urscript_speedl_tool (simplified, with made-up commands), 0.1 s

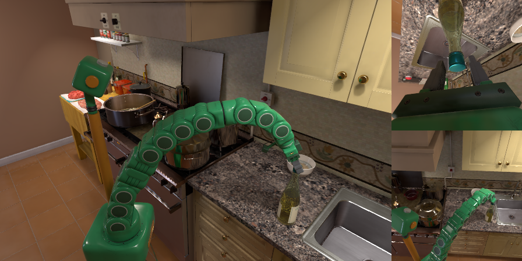R 422 614 836, 50 87 -2, 6 -1 100, 50. Camera 928, 0 47 88, 100 1 0

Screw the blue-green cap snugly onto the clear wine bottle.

speedl(in_tool([0.003, -0.004, 0.000, -0.76, 0.01, -1.29]), a=5)
rq_move(119)
